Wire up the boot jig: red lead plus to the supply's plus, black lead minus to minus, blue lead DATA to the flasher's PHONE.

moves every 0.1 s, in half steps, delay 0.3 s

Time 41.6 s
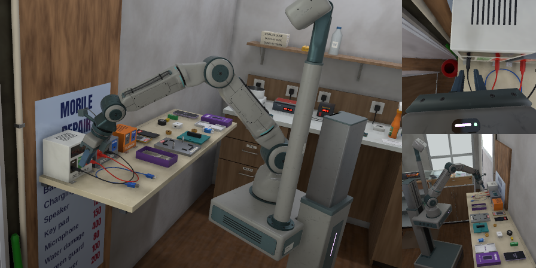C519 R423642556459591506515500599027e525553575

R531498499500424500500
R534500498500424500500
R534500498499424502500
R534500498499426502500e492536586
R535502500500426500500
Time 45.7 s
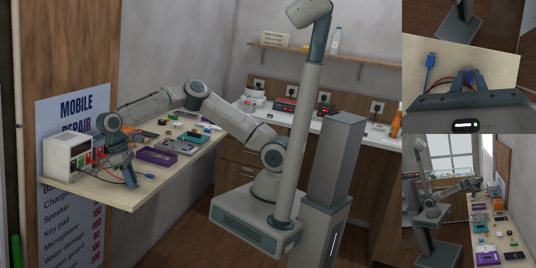C519 R462661559542591495489500401027e506589613

R500500500502500501473
hold
R500500500500500500500
hold
hold
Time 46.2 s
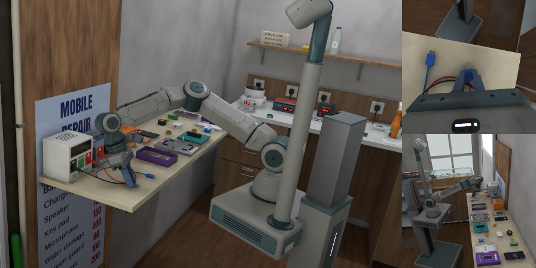C519 R461661559542591496489500401016e506589613

hold
R515496500
R530488501
R551478503
R566470504500502500500e538464537
R577460504500510500500
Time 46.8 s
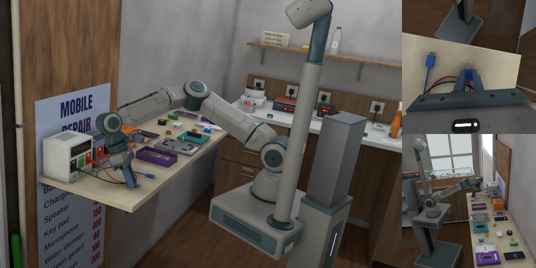C519 R464660559542591496489500401016e507587614

R577450504498520499500
R567444506499532497500
R552440506499544497500
R534434507499558497500
R525430509500568500500
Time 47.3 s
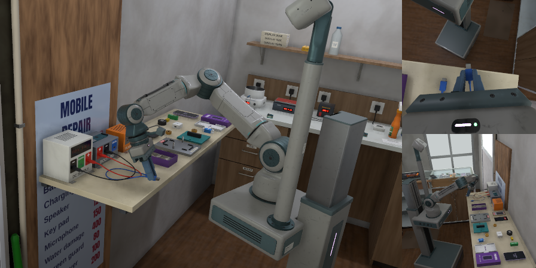C519 R482650560540591490476500403016e520575624

R517430510500572500500
R513430510498572499500
R505428513499572497500
R502426516499572497500
R494424519498572499500
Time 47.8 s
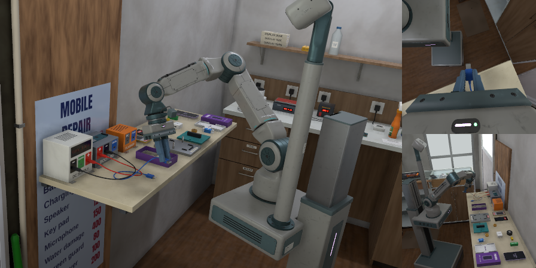C519 R488635562530591471431500428016e537561629

R488422521500570500500
R482422525500570500500
R478422525498572499500
R472424529498572499500
R466424531498570499500
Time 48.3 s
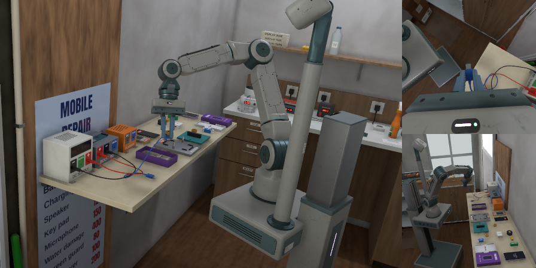C519 R487615566507591459401500483016e561545624

R460430530500570500500
R457434533500572500500
R453438536500572500500
R452440538498570499500
R455442537498570499500
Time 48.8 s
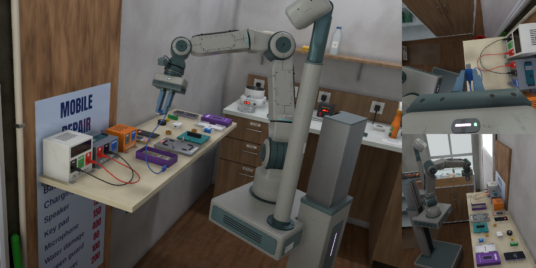C519 R479597574481591463411500546016e576535608

R461440537500570500500
R467430535499568502500
R470420537498568504500
R469410539498564505500
R465400539499558508500
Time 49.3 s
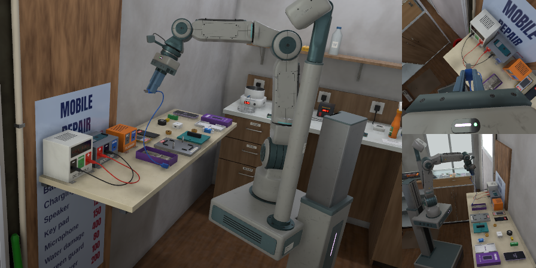C519 R467579584461590483461500592016e577530587

R460396541500552511500
R457400542500548515500
R456412539501542518500
R457428538503536519500
R458452536504530520500
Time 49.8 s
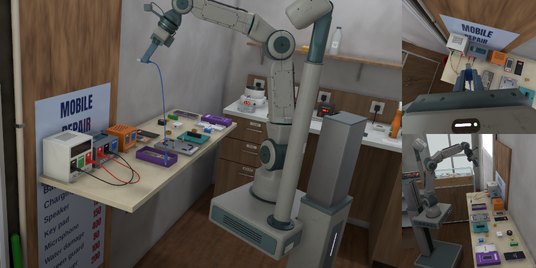C519 R457553594450587505510500600016e569532593

R460472535506526520500
R462490531507518519500
R461506528507514519500
R457524527508508517500e501502507
R461534520508504517500
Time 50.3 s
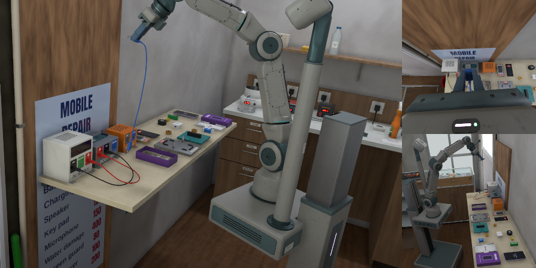C519 R447542603440577522535500594016e562534595

R466544518505500513500
R472550514503500512500
R481550509503500508500
R491544505502500505500
R497532501501500503500
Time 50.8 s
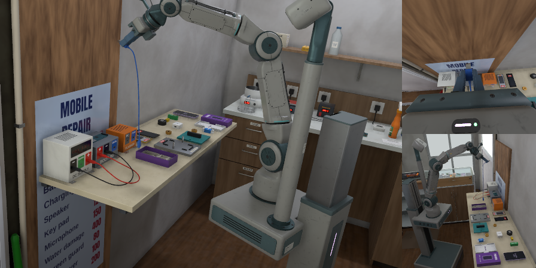C519 R437551608431567528538500592016e562534596

R500522500
R500512500
hold
hold
hold
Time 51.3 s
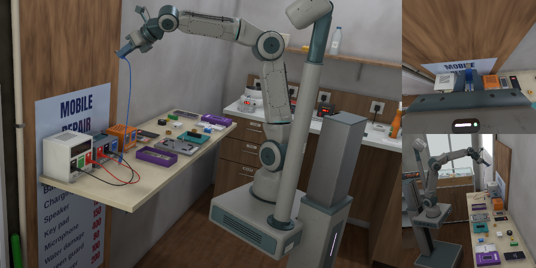C519 R436559609429564529539500592016e564534595

hold
hold
hold
hold
hold
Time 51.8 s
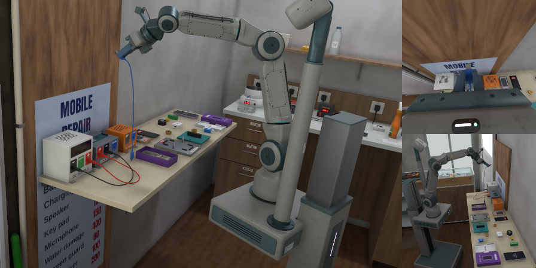C519 R436559609430565529539500592016e564534595

hold
hold
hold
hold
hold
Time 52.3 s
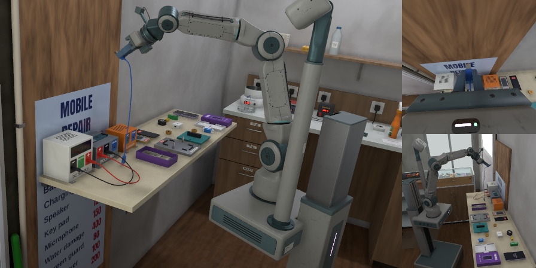C519 R436559609430565529539500592016e564534595

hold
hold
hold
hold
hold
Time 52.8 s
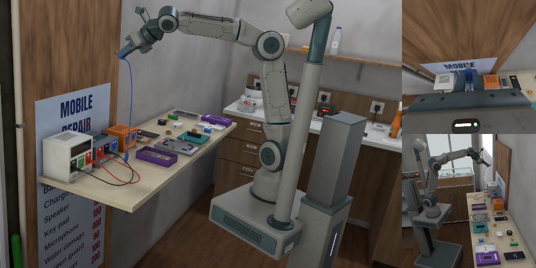C519 R436559609430565529539500592016e564534595

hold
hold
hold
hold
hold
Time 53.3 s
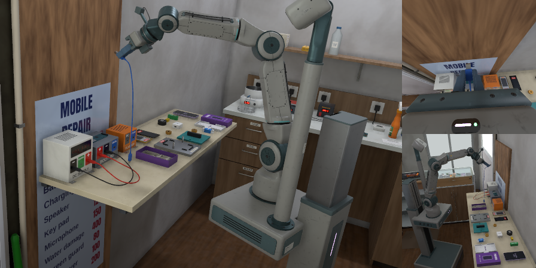C519 R436559609430565529539500592016e564534595

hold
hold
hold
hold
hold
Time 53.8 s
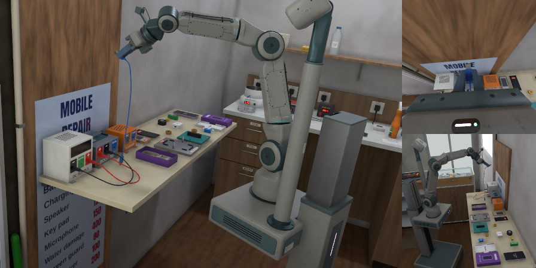C519 R436559609430565529539500592016e564534595

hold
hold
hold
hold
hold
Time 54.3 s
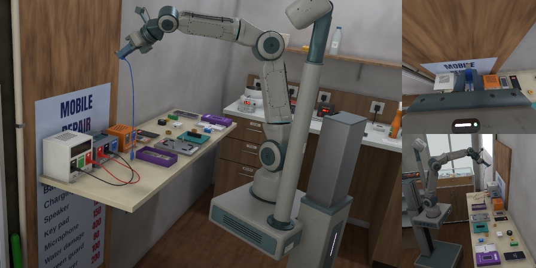C519 R436559609430565529539500592016e564534595

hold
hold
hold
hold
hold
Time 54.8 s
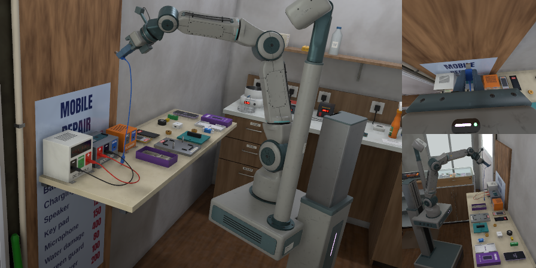C519 R436559609430565529539500592016e564534595

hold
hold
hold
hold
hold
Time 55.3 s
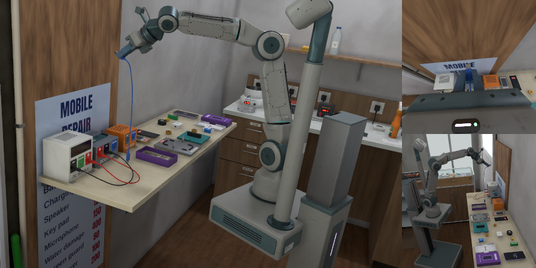C519 R436559609430565529539500592016e564534595

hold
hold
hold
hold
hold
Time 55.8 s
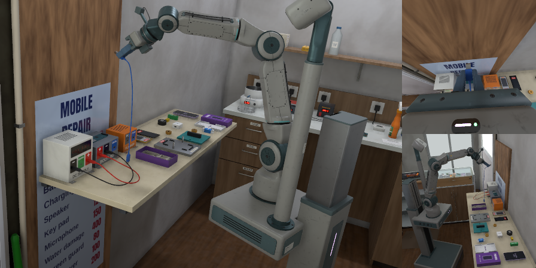C519 R436559609430565529539500592016e564534595

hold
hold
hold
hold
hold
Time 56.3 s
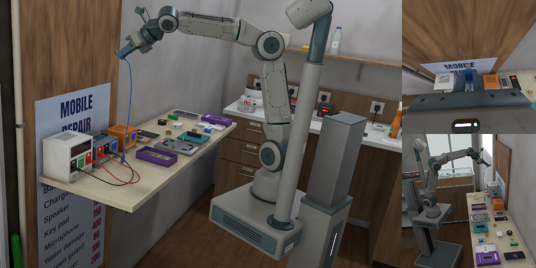C519 R436559609430565529539500592016e564534595

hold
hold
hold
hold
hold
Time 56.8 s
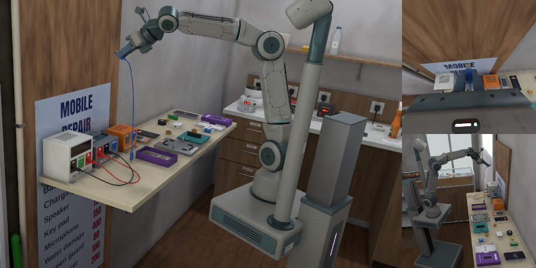C519 R436559609430565529539500592016e564534595

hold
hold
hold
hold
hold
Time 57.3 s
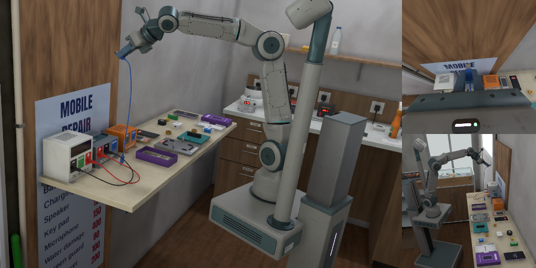C519 R436559609430565529539500592016e564534595

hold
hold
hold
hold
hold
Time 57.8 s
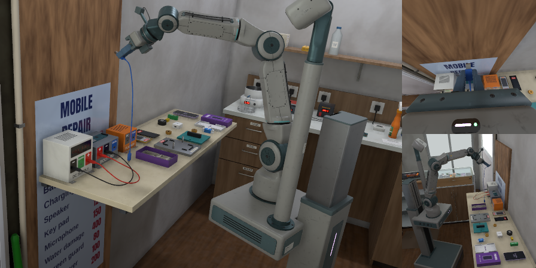C519 R436559609430565529539500592016e564534595

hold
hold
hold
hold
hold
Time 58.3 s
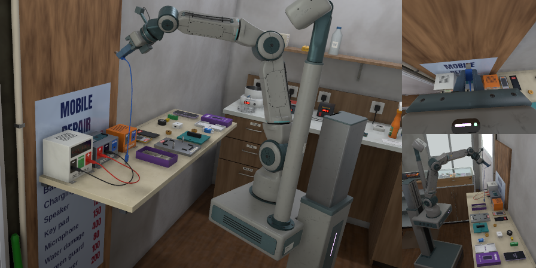C519 R436559609430565529539500592016e564534595

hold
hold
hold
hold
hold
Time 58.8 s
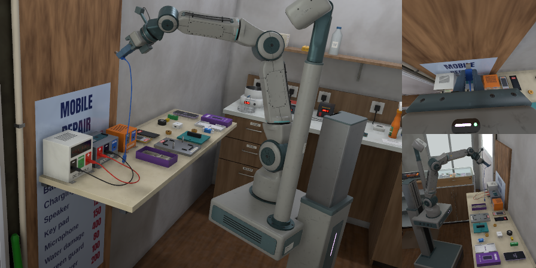C519 R436559609430565529539500592016e564534595

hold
R503502499
R506514496499500497500
R513530495
R524558491497500492500
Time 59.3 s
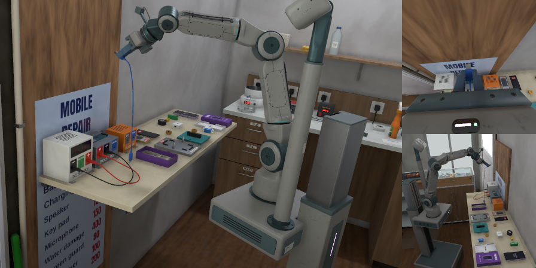C519 R436559609430565529539500592016e564534595

R535582485496500489500
R539596480495500487500
R540600483495500487500
R540602483493500486500
R540604485493500486500
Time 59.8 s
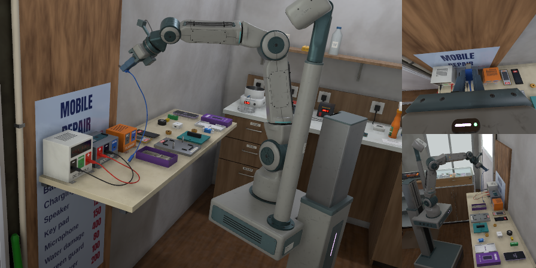C519 R443575606434570528539500592016e569532591

R539604487495500487500e502500505
R536602494495500487500
R535600514493500486500
R534596533493498486500
R531586558494500489500
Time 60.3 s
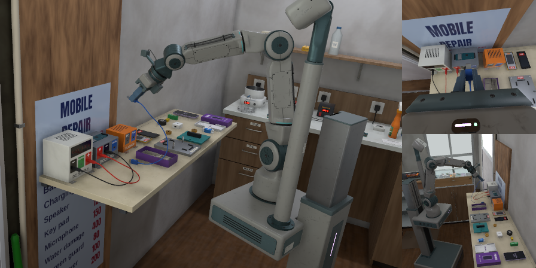C519 R452601603443578525539500592016e570532590

R530576575496500489500
R526568584496500489500
R526566588496500489500
R525564590496500489500
R523564589498500490500e489528572
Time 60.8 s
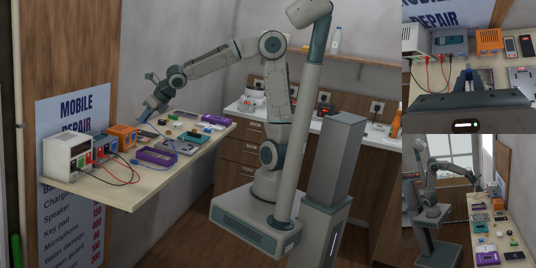C519 R460623617451585520538500592016e567534600

R513568583496500489500
R501574575496500489500
R482574555496500489500
R466564533497500492500
R461540518
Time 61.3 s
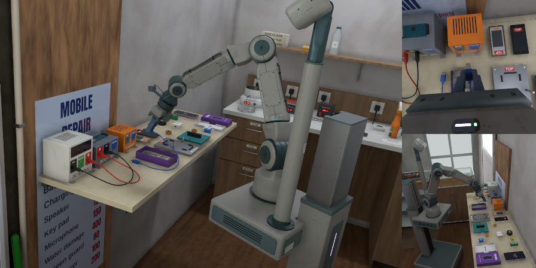C519 R464641639460590517538500592016e562542619

R470518513
R483504508
hold
hold
R500498500
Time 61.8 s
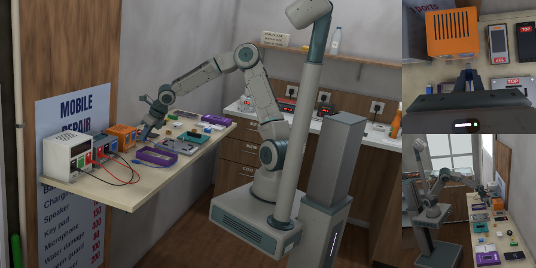C519 R457650645463592515538500592016e552550627

hold
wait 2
R496500498
R491500500501502498500
R488500503
R487500505
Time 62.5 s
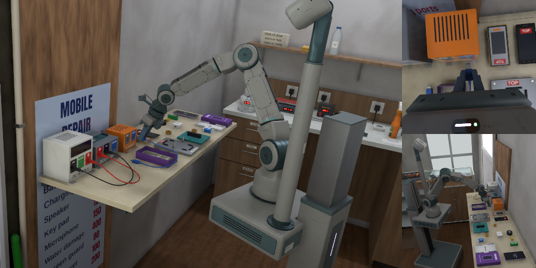C519 R456650645463592515538500592016e552551627

R489500504
R489500504
R486500507
R483500508
R479498508
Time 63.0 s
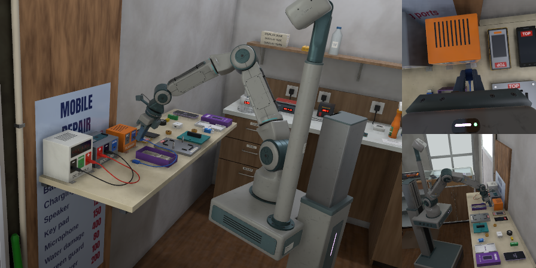C519 R453650646464592516539499592016e550552627

R478498510
R478498510
R473498512
R475498511
R478498510
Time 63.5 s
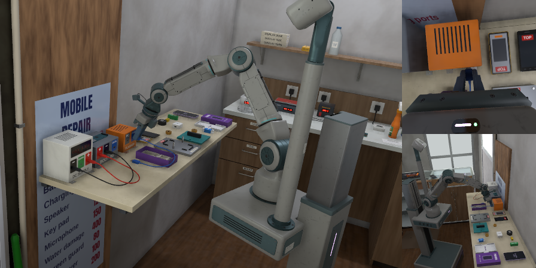C519 R450650647465593516539499592016e547555629

R489498506499500506500
R499498502
R503498499
R505498498
R505498498
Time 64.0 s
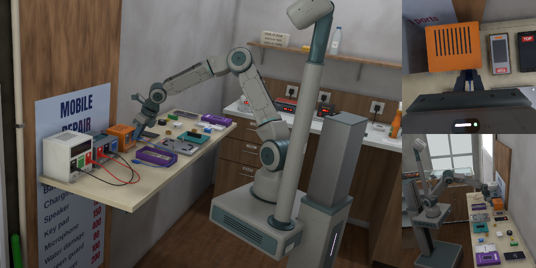C519 R450650647465593516539499592016e546555629

hold
hold
R505498498500500500511
hold
hold
hold
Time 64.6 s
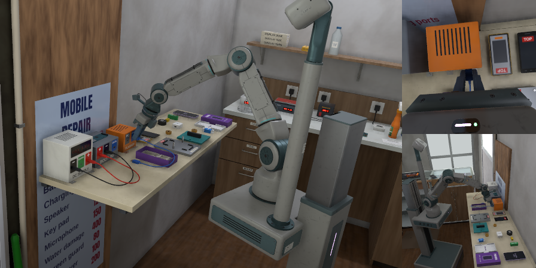C519 R450650647463592516539500592016e548554629

R503492499
R509476495
R513468475e519480487
R516474441500502500500e515470467
R514486410e507464446
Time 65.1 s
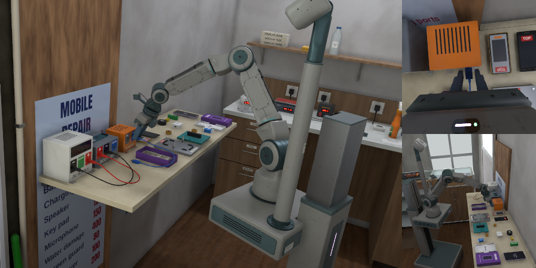C519 R451648646463592516539500592027e549553628

R513498389501504503500e499466434
R513504388e495470434
R512508391499504502500
R510506406
R507506431500502500500
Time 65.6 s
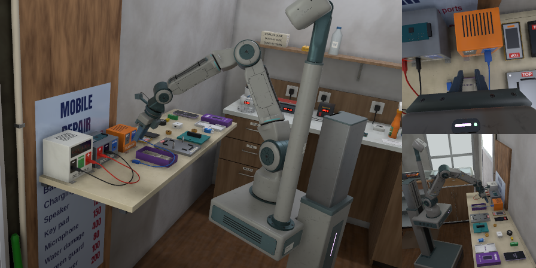C519 R455645625463591517541500591027e551545615

R504504462
R502502486
hold
R500500500
hold
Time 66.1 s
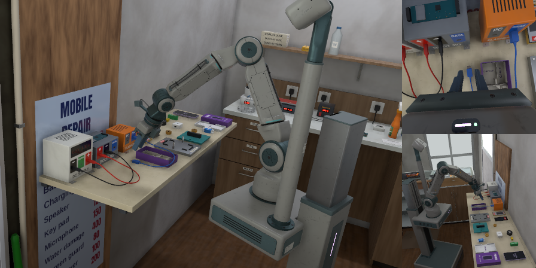C519 R457646610462591518543500590027e549542606

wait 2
R508508497500498500500
R515518496500496500500
R516530494500494500500
R512542497500494500500
R499548502500496500500
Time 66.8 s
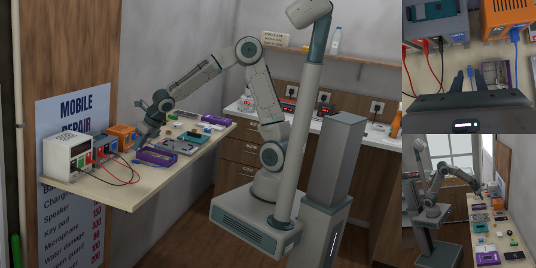C519 R457648609462591517542500591027e550542606

R489546506
R485536504
R489528504
R494516504
hold
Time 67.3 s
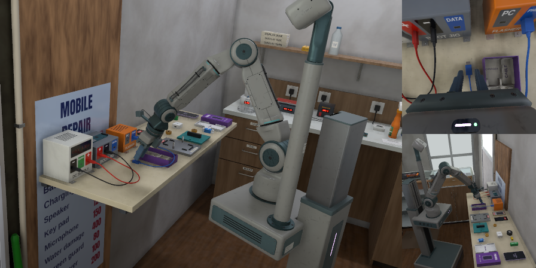C519 R458658609461591516539500592027e543545606

hold
R500500500500500500473
hold
hold
hold
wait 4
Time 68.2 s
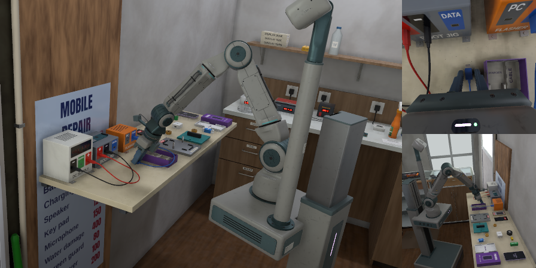C519 R456661610461591516539500592027e541546607

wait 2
R505488498
R511474496e525488503
R521450492e545476498
R527430488e560468490
R532418484
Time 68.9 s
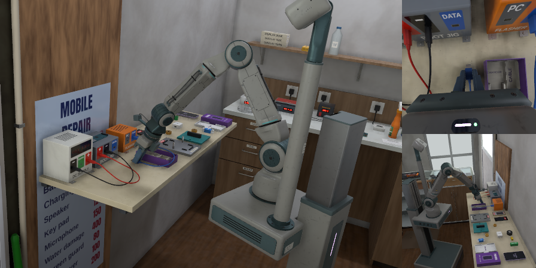C519 R457658610461591516539500592016e543545607

R527422484
R493444490
R452472498
R425510510
R419536518
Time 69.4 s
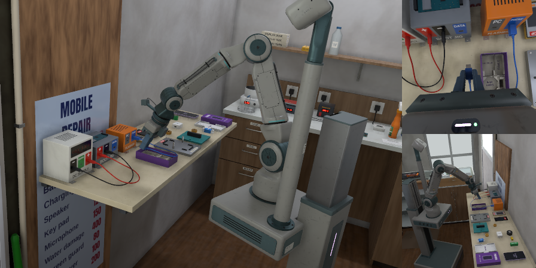C519 R463641606461591516539500592016e557538603

R433548522499500502500
R447546520
R464532517
R475514511
R486504507
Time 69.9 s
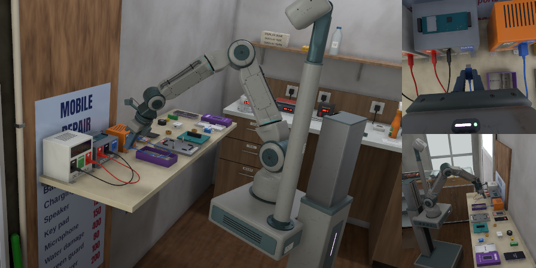C519 R446647609462591516539501592016e544546609

hold
R497500501
hold
hold
hold
